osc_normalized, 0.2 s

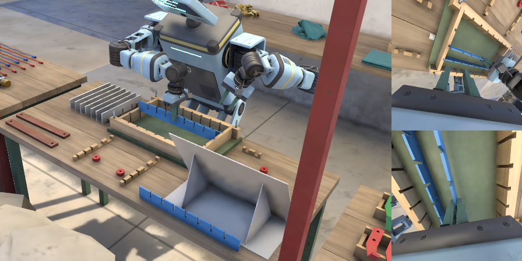R 394 120 76, 0 0 -100, 100 0 0, 4. L 369 347 208, 0 -43 -90, 19 -88 43, 30. Base. Camera 1662 1074 960, -72 -48 -51, -58 81 5

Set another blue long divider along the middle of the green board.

[0.000, 0.000, -0.031, 0.000, 0.000, 0.000, 0.99, 0.000, 0.000, 0.000, 0.000, 0.000, 0.000, 0.45, 0.000, 0.000, 0.000]
